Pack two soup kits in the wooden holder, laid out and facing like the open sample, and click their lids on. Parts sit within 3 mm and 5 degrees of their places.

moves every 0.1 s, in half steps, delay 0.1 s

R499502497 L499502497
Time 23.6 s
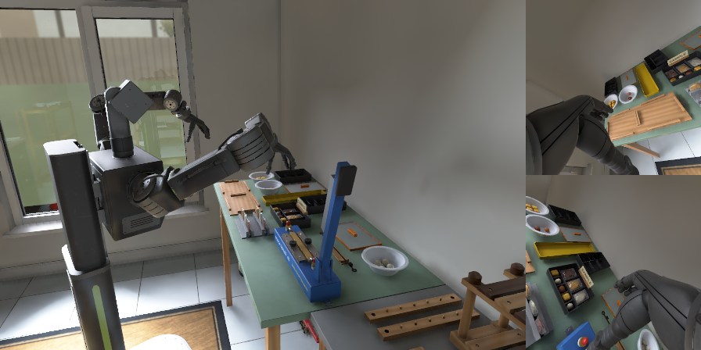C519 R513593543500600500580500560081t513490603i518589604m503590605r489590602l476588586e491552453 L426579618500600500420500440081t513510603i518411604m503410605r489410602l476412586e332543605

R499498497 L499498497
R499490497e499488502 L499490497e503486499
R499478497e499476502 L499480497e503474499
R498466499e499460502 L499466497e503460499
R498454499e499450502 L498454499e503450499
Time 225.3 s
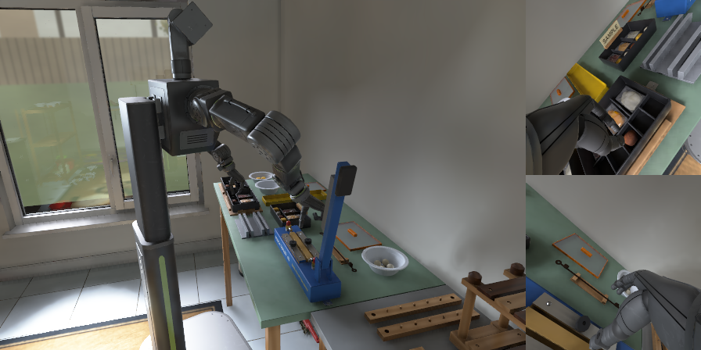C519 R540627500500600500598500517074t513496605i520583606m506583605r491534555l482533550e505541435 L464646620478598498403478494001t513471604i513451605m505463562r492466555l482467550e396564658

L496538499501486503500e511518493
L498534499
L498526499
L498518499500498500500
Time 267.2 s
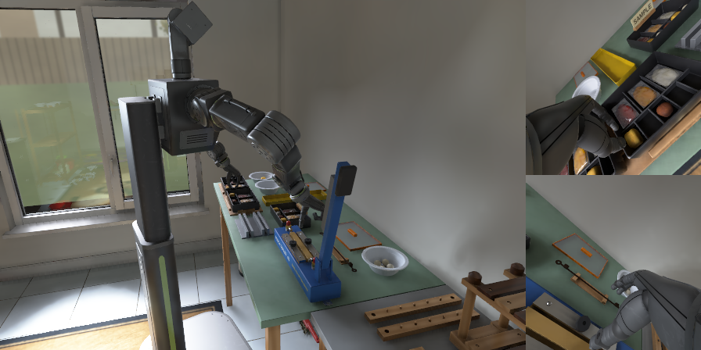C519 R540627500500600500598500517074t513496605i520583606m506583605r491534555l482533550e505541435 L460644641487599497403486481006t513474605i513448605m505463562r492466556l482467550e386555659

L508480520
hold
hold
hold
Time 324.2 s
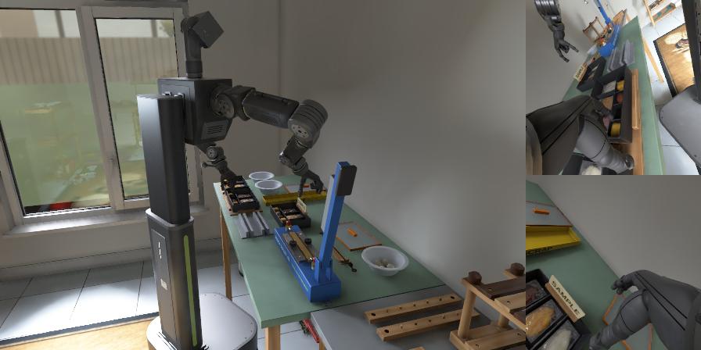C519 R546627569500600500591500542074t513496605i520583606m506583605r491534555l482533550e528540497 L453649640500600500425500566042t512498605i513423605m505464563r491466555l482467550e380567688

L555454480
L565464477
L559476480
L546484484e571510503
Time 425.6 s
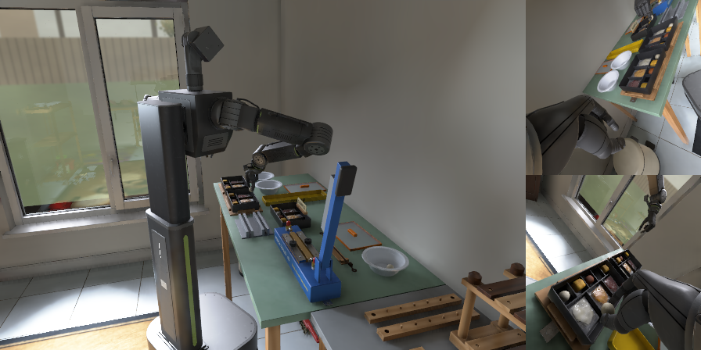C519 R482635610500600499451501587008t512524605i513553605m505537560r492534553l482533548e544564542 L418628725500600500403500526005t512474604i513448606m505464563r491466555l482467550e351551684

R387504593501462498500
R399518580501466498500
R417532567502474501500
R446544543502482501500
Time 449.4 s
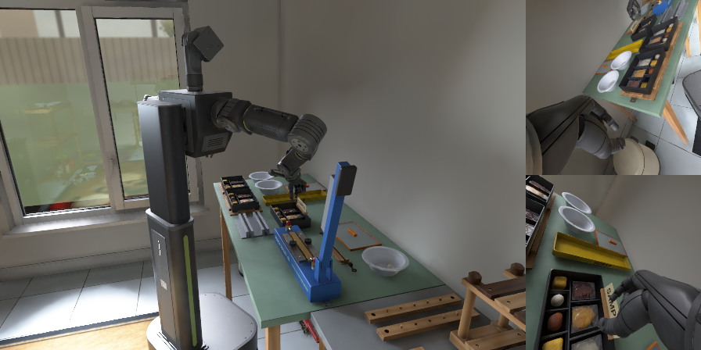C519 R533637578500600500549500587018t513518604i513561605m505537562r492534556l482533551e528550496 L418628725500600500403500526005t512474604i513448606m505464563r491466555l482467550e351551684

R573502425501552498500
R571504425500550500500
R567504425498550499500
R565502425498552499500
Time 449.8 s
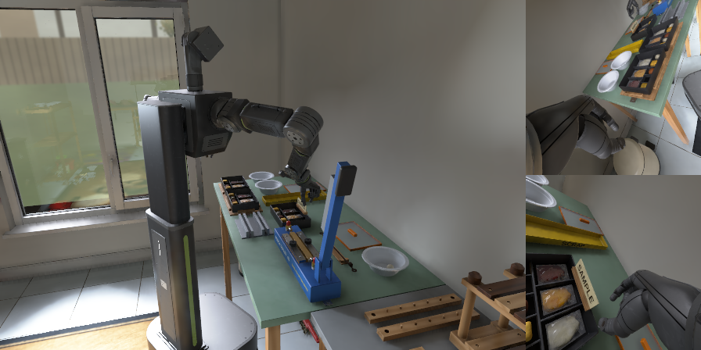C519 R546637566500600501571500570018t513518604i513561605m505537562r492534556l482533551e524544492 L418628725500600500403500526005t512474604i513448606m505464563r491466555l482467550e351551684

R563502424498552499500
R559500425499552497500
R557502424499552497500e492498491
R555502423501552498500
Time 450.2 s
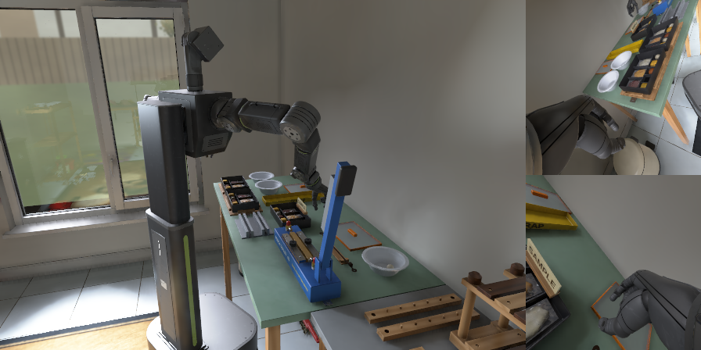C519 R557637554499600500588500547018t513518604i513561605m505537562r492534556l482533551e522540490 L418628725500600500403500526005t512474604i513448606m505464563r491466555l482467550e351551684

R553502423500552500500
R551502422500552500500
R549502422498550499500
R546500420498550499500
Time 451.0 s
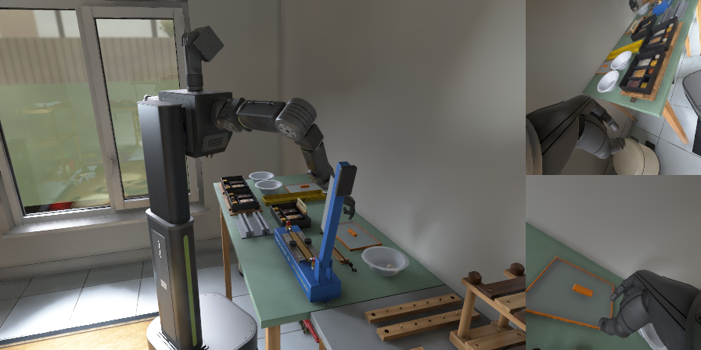C519 R574637530500600500600500492018t513518604i513561605m505537562r492534556l482533551e519538487 L418628725500600500403500526005t512474604i513448606m505464563r491466555l482467550e351551684

R537502420501552498500
R537500420501552498500
R537500422500552500500
R537500422498552499500
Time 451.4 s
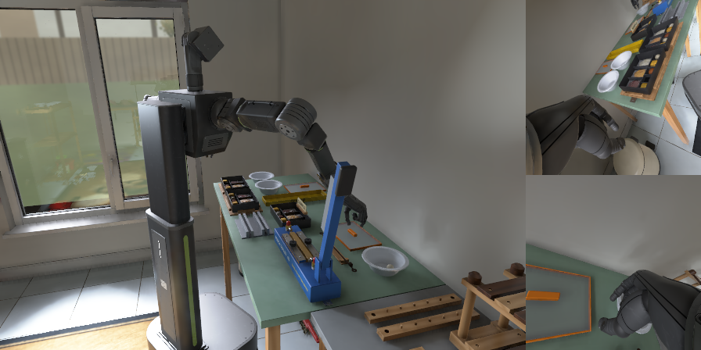C519 R581637517500600501593500463018t513518604i513561605m505537562r492534556l482533551e519538487 L418628725500600500403500526005t512474604i513448606m505464563r491466555l482467550e351551684

R537500422498552499500
R537500422498550499500
R537500420498550499500
R535502421498550499500
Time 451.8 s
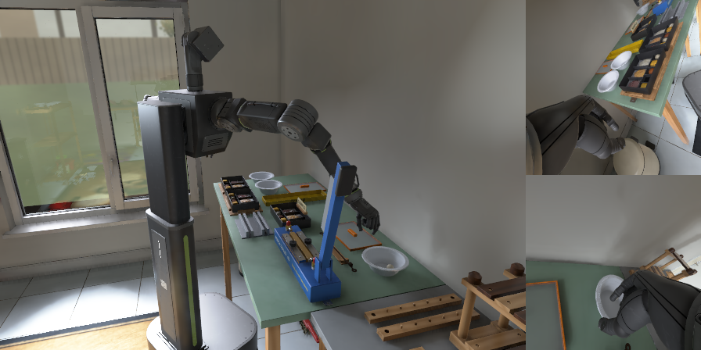C519 R588637504500600501579501438018t513518604i513561605m505537562r492534556l482533551e520539489 L418628725500600500403500526005t512474604i513448606m505464563r491466555l482467550e351551684

R533502425498548499500
R522502446498536499500
hold
R501500490
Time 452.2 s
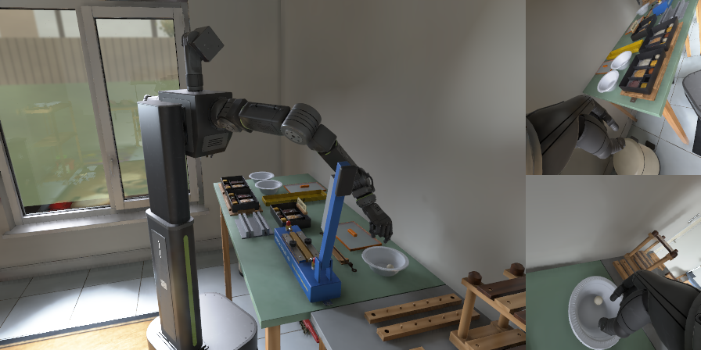C519 R594637492500600500560500420018t513518604i513561605m505537562r492534556l482533551e523542491 L418628725500600500403500526005t512474604i513448606m505464563r491466555l482467550e351551684

hold
hold
R494500500501500498500
hold
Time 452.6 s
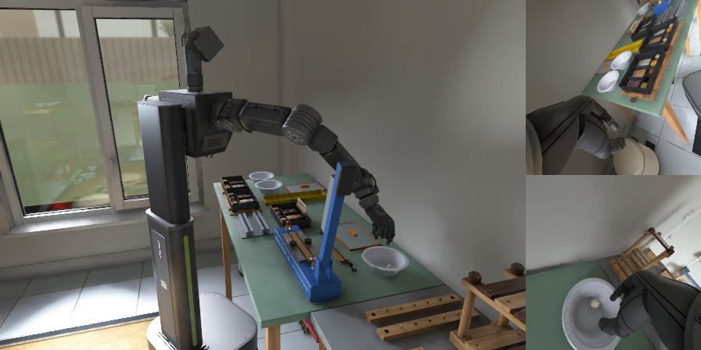C519 R595637491500600500557500418018t513518604i513561605m505537562r492534556l482533551e523543491 L418628725500600500403500526005t512474604i513448606m505464563r491466555l482467550e351551684

hold
hold
R503518484500510500500
R512534470500520500500
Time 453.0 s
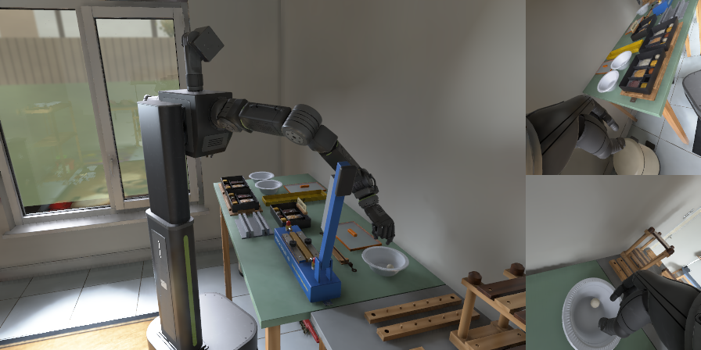C519 R594638491500600500557500418018t513518604i513561605m505537562r492534556l482533551e523543491 L418628725500600500403500526005t512474604i513448606m505464563r491466555l482467550e351551684

R513548468500520500500
R507546479500514500500
R499532491
hold
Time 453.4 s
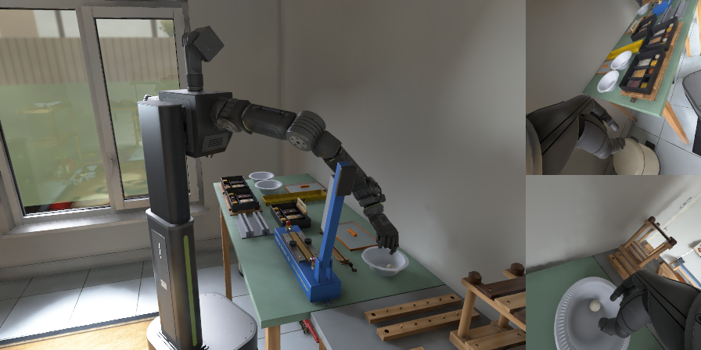C519 R597645486500600501549501413018t513518604i513561605m505537562r492534556l482533551e527548495 L418628725500600500403500526005t512474604i513448606m505464563r491466555l482467550e351551684

hold
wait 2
R496500501
hold
hold
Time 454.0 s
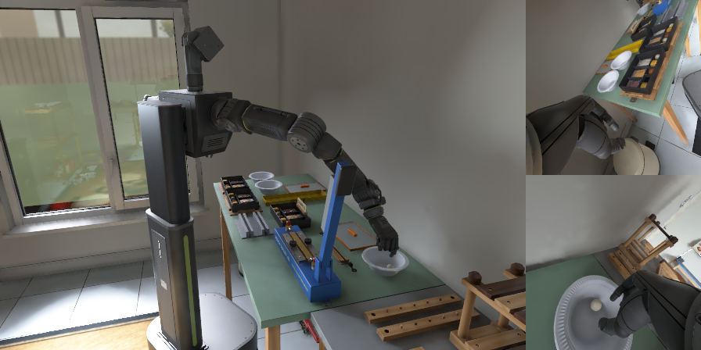C519 R597646486500600501549500413018t513518604i513561605m505537562r492534556l482533551e527549496 L418628725500600500403500526005t512474604i513448606m505464563r491466555l482467550e351551684

hold
hold
hold
hold
R495498503
R495496503
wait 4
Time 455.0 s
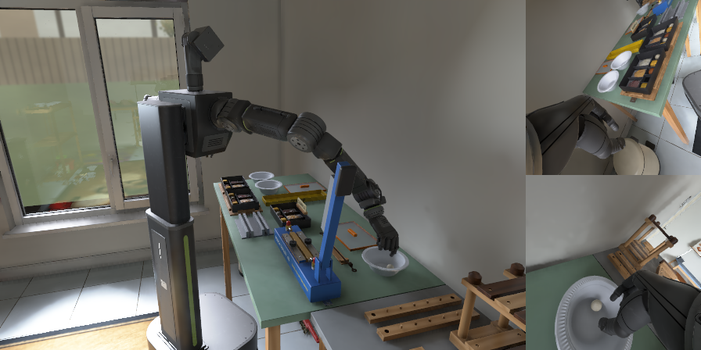C519 R597645486500600501549500413018t513518604i513561605m505537562r492534556l482533551e527549496 L418628725500600500403500526005t512474604i513448606m505464563r491466555l482467550e351551684

R496504499496504499500
R499506497492510497500
R501512496489516496500
R504518493485522495500
R508522490482528492500
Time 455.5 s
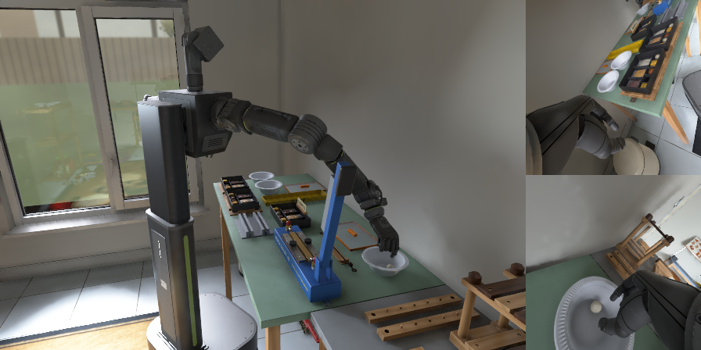C519 R598647486501600497544497410018t513518604i513561605m505537562r492534556l482533551e528551497 L418628725500600500403500526005t512474604i513448606m505464563r491466555l482467550e351551684

R508528488480532491500
R505534491482530492500
R503542492485524495500
R497542497
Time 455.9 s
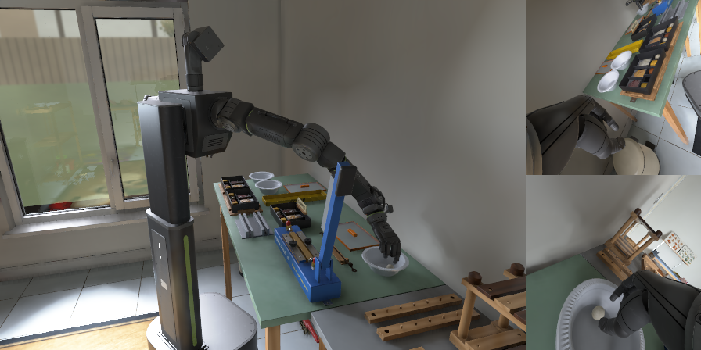C519 R600652483504599486528486405018t513518604i513561605m505537562r492534556l482533551e532559503 L418628725500600500403500526005t512474604i513448606m505464563r491466555l482467550e351551684

R494538498494508498500e516562566
R491522501
R493508502
hold
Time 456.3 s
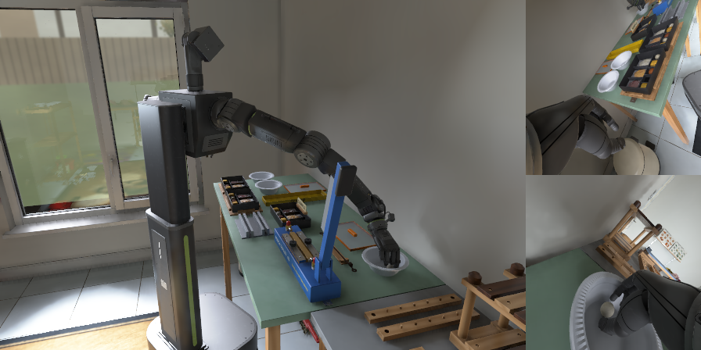C519 R601658483504599483523483404018t513518604i513561605m505537562r492534556l482533551e534566510 L418628725500600500403500526005t512474604i513448606m505464563r491466555l482467550e351551684

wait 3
Rt500503500i500498500
Rt500508500i500492500
Rt500504500i500495500
Rt500503500i500498500m500500499r500500499l501500499
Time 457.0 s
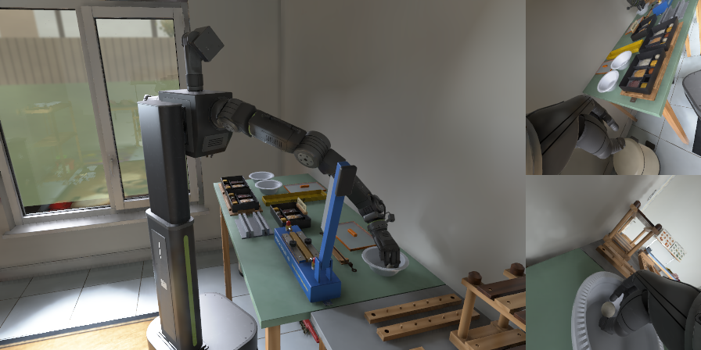C519 R601658483504598483523483404015t513521604i513559605m505537562r492534556l482533551e535566511 L418628725500600500403500526005t512474604i513448606m505464563r491466555l482467550e351551684

Rt500503499i500498499m500500498r500500498l501500498
hold
Rm500500498r500500498
Rl500500499
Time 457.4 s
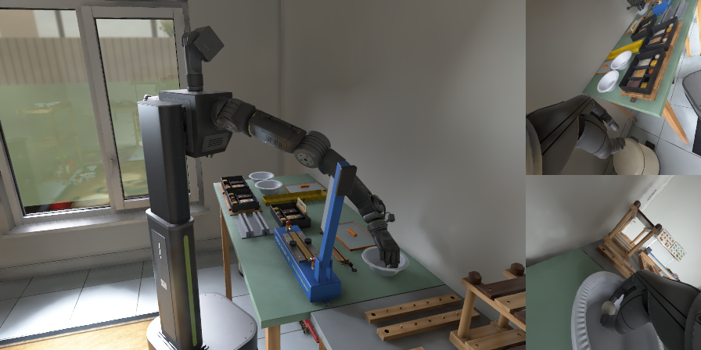C519 R601658483504598483523483404010t513524604i513556605m505537561r492534554l482533549e535566511 L418628725500600500403500526005t512474604i513448606m505464563r491466555l482467550e351551684

Rt500501500
hold
hold
hold
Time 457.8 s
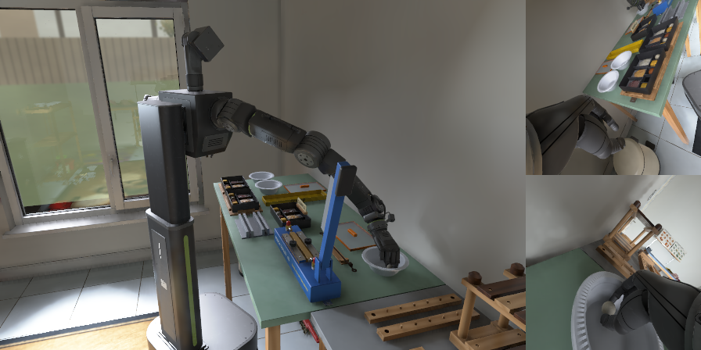C519 R601658483504598483523483404010t513524604i513556605m505537560r492534553l482533548e535566511 L418628725500600500403500526005t512474604i513448606m505464563r491466555l482467550e351551684

Rt500502500
R493496502
hold
hold
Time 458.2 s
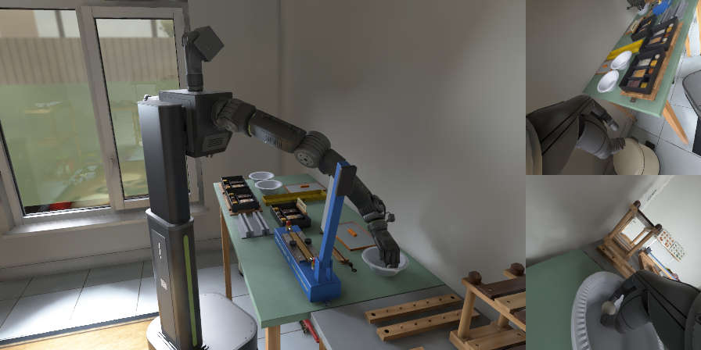C519 R601658483504598483523483404010t513524604i513556605m505537560r492534553l482533548e535566511 L418628725500600500403500526005t512474604i513448606m505464563r491466555l482467550e351551684

hold
R491482501
R492464504500498500500
R491436509500496500500
R486418523500490500500
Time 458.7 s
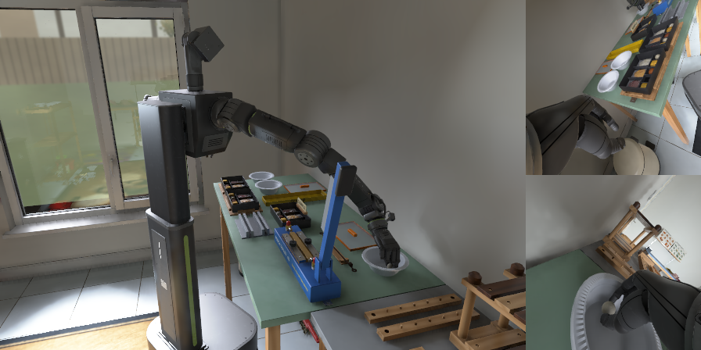C519 R601656483504598483523483404010t513524604i513556605m505537560r492534553l482533548e534565510 L418628725500600500403500526005t512474604i513448606m505464563r491466555l482467550e351551684

R477414551500478500500
R465422579500466500500
R457442604500458500500
R453462615500452500500
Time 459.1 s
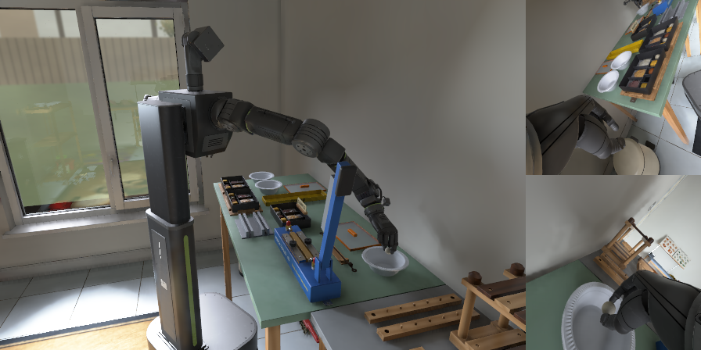C519 R599644489506598483533483407010t513524604i513556605m505537560r492534553l482533548e531553501 L418628725500600500403500526005t512474604i513448606m505464563r491466555l482467550e351551684

R451482621500450500500
R451492623500448500500
R451500623500450500500
R451502623500450500500
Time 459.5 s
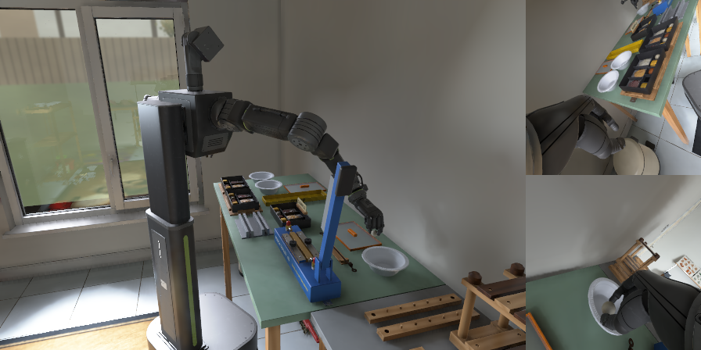C519 R592639508510598485556482419010t513524604i513556605m505537560r492534553l482533548e528549496 L418628725500600500403500526005t512474604i513448606m505464563r491466555l482467550e351551684

R451502623502450501500
R451502623502448501500
R451500621502448501500
R451502621500450500500
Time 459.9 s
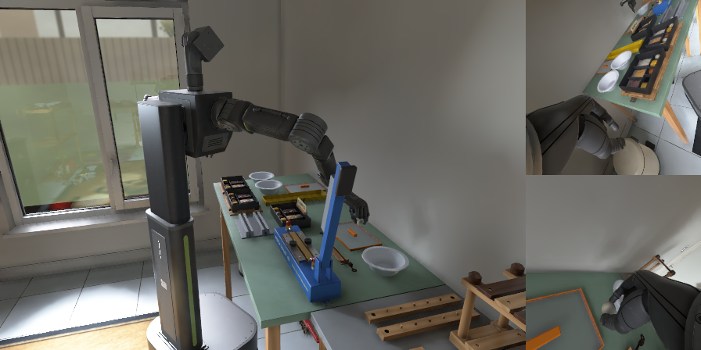C519 R585639528514598488576482438010t513524604i513556605m505537560r492534553l482533548e529550497 L418628725500600500403500526005t512474604i513448606m505464563r491466555l482467550e351551684

R449502620500450500500
R450502618500450500500i500499500
R448500618500450500500
R448500618500450500500e524528542
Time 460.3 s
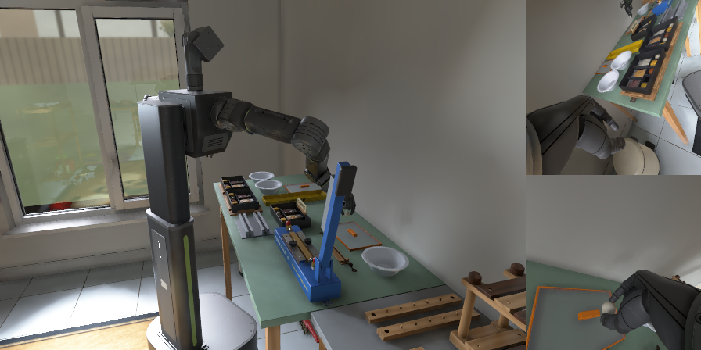C519 R578639547516598492590482461010t513524604i513556605m505537560r492534553l482533548e531554501 L418628725500600500403500526005t512474604i513448606m505464563r491466555l482467550e351551684

R444500616500450500500i500498500e525524544
R443502614502448501500
R439502613502448501500
R438502610502450501500
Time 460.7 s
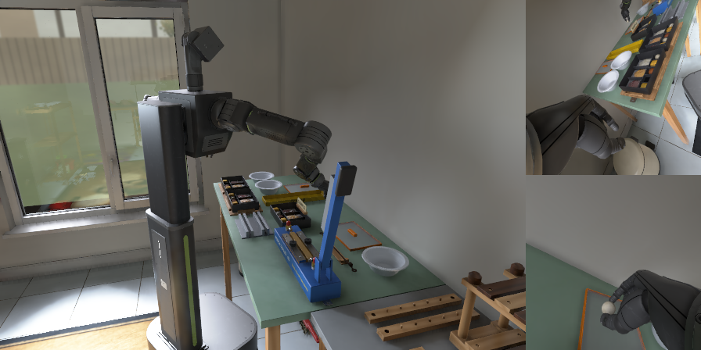C519 R570639566518598497598482488010t513524604i513556605m505537560r492534553l482533548e535558507 L418628725500600500403500526005t512474604i513448606m505464563r491466555l482467550e351551684

R434500611500450500500t499502500
R432500608500450500500t499502499
R429500607500450500500
R427502604500450500500i500497499e518524554
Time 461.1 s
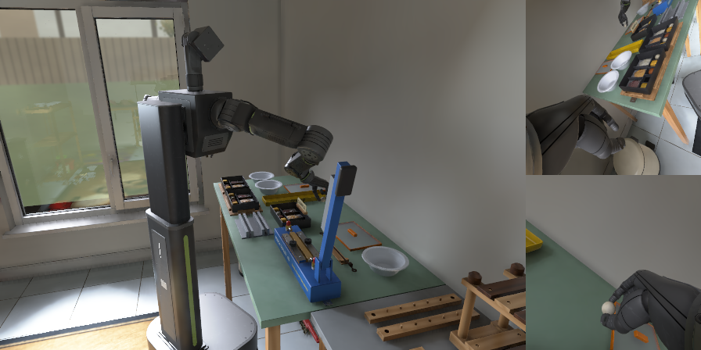C519 R560639584518598502597482515009t512524605i513556605m505537560r492534553l482533548e537562514 L418628725500600500403500526005t512474604i513448606m505464563r491466555l482467550e351551684

R425502604500450500500e516522558
R424502603500448500500i500497500e516520560
R420502602502448501500t501503500i500498500e513518561
R418500601502448501500
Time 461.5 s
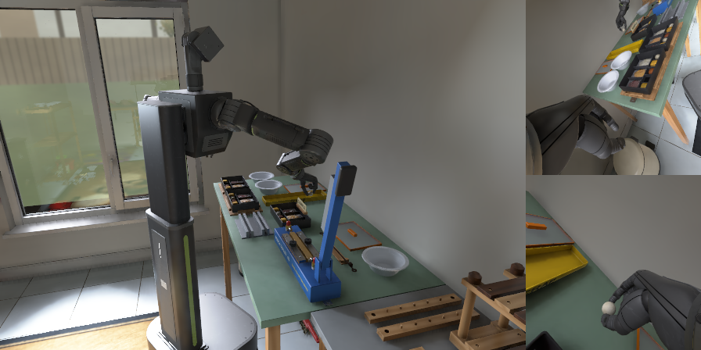C519 R549639601516598506589482542009t512524604i513556605m505537560r492534553l482533548e540567523 L418628725500600500403500526005t512474604i513448606m505464563r491466555l482467550e351551684

R415500598500450500500
R413500597500450500500
R411502595500450500500e506514571
R411502595500450500500e505510573
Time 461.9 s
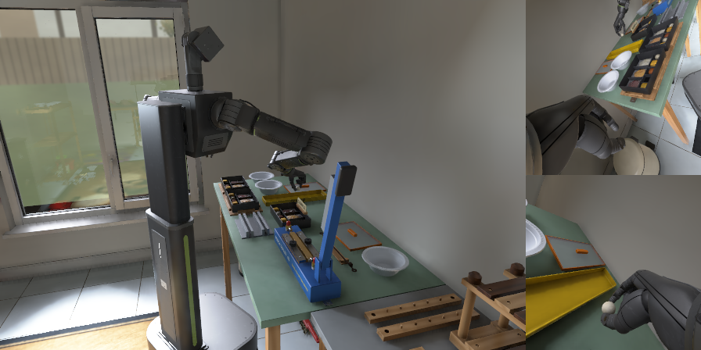C519 R536639617514598511574482565009t513525604i513556605m505537560r492534553l482533548e541571534 L418628725500600500403500526005t512474604i513448606m505464563r491466555l482467550e351551684

R410502594500450500500e504506577
R406502593499448502500e499506578
R404500592502448501500e496504581
R402500592502448501500e494500582
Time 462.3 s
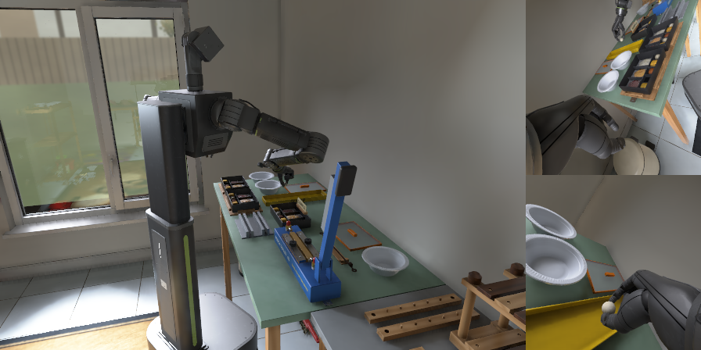C519 R523639633510598514553483583009t513525604i513556605m505537560r492534553l482533548e541574547 L418628725500600500403500526005t512474604i513448606m505464563r491466555l482467550e351551684

R403500590502450501500
R402500592500450500500
R402502592500450500500
R402502592500450500500e477484596
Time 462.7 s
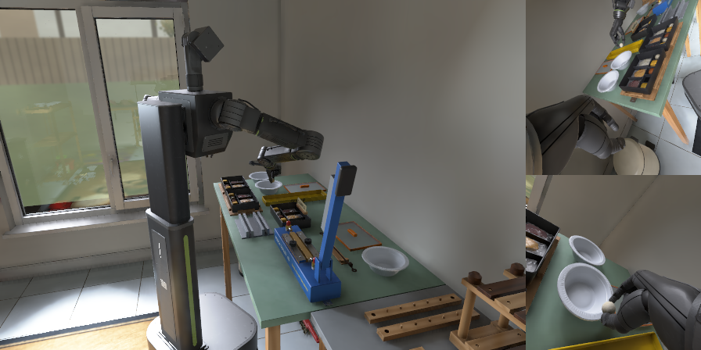C519 R507639648506598516528483594009t513525604i513556605m505537560r492534553l482533548e539575562 L418628725500600500403500526005t512474604i513448606m505464563r491466555l482467550e351551684

R403502590499450502500e474476597
R405500590499450502500e469470599
R405500590500450500500e460470601
R410500586500452500500e457462597
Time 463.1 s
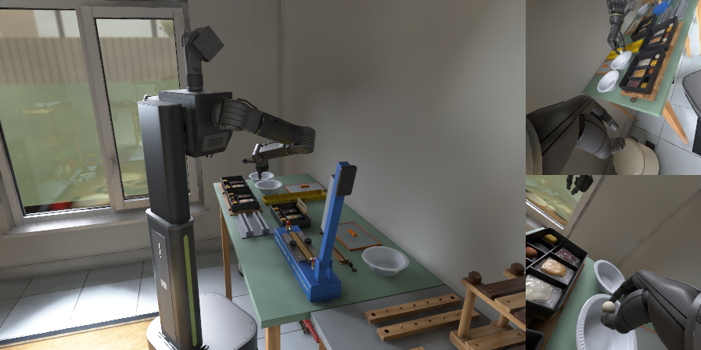C519 R492639663501599517501483599009t513525604i513556605m505537560r492534553l482533548e534573578 L418628725500600500403500526005t512474604i513448606m505464563r491466555l482467550e351551684

R433498562502466501500
R461500534t499502499
hold
hold
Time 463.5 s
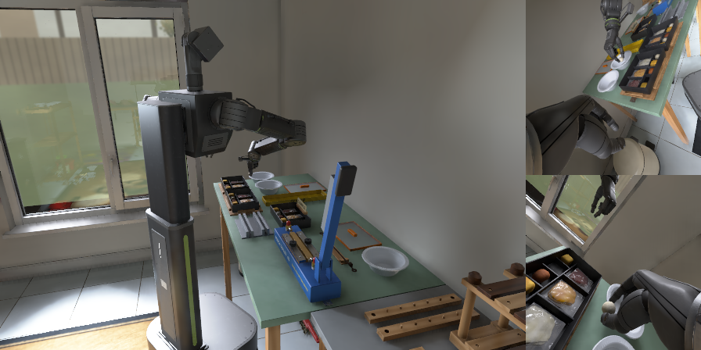C519 R480639674497599517480483596009t513525604i513556605m505537560r492534553l482533548e528569591 L418628725500600500403500526005t512474604i513448606m505464563r491466555l482467550e351551684

R498502499
hold
R484502511500494500500
R465502530500482500500
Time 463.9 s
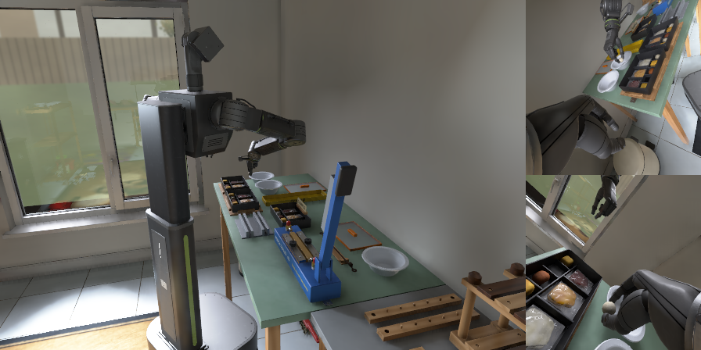C519 R480639674497598517479482596009t512525604i513556605m505537560r492534553l482533548e528569592 L418628725500600500403500526005t512474604i513448606m505464563r491466555l482467550e351551684

R453506541500476500500
R456512538500478500500
R468514525500486500500
hold
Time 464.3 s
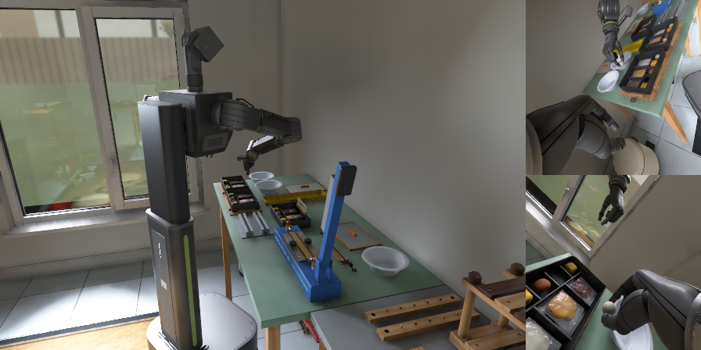C519 R475640680495598517470483594009t512525604i513556605m505537560r492534553l482533548e523567598 L418628725500600500403500526005t512474604i513448606m505464563r491466555l482467550e351551684

hold
hold
Rt501501500
hold
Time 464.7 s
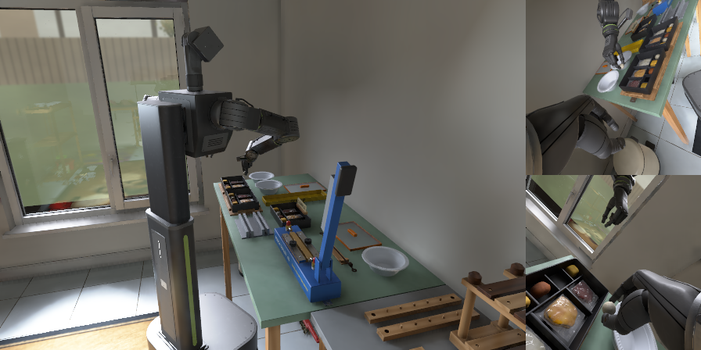C519 R473641681494598517467482593009t512525604i513556605m505537560r492534553l482533548e521567600 L418628725500600500403500526005t512474604i513448606m505464563r491466555l482467550e351551684

hold
hold
R494504498t500502500
R495504496
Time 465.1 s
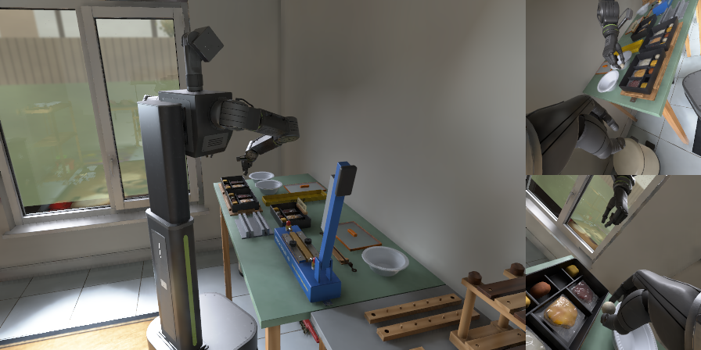C519 R473641681494598517467482593009t513524604i513556605m505537560r492534553l482533548e521567600 L418628725500600500403500526005t512474604i513448606m505464563r491466555l482467550e351551684

hold
Ri500497499
hold
hold
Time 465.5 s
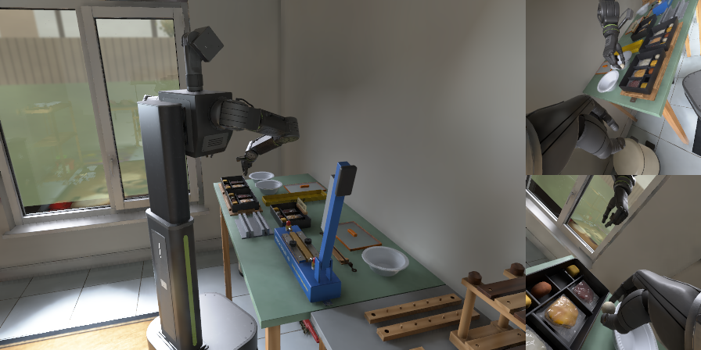C519 R473641681494598517467482593009t513524604i513555605m505537560r492534553l482533548e521567600 L418628725500600500403500526005t512474604i513448606m505464563r491466555l482467550e351551684

B499499505
B496495518
B492490537
B489485553
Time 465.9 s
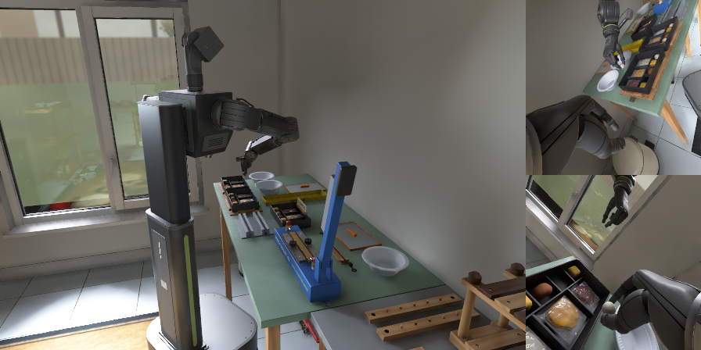C519 R471641682494598516465482592009t513524605i513555605m505537560r492534553l482533548e521567601 L416628725499600499403500524005t512474604i513448606m505464563r491466555l482467550e349551681

B487483562
B487483561
B489486552
B493490536
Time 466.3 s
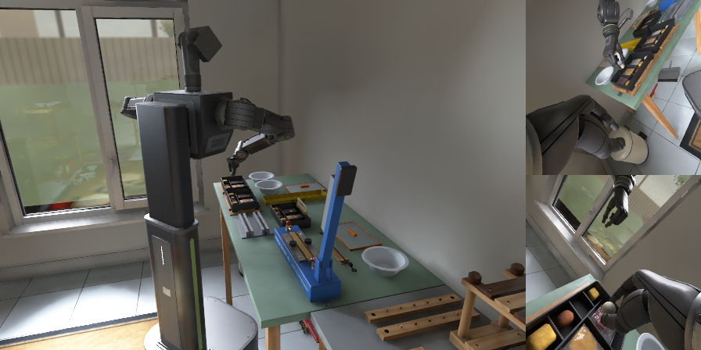C519 R454641680491598516451482585009t513524604i513555605m505537560r492534553l482533548e516567609 L392628713500600500400500508005t512474604i513448606m505464563r491466555l482467550e333551660

B497495517
hold
hold
hold
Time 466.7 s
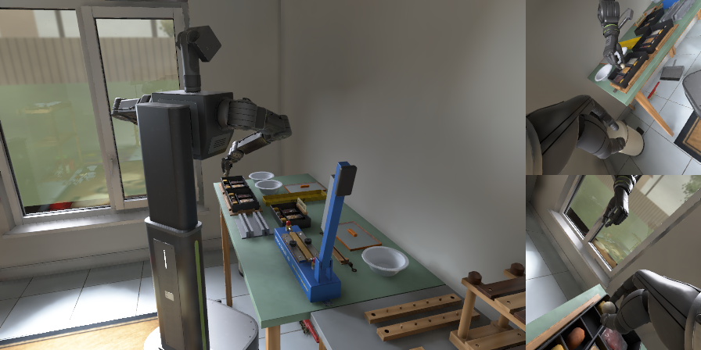C519 R447641679490598515445482582009t513524604i513555605m505537560r492534553l482533548e514567612 L383628708500600500400500501005t512474604i513448606m505464563r491466555l482467550e329551651

hold
R496502494
hold
hold
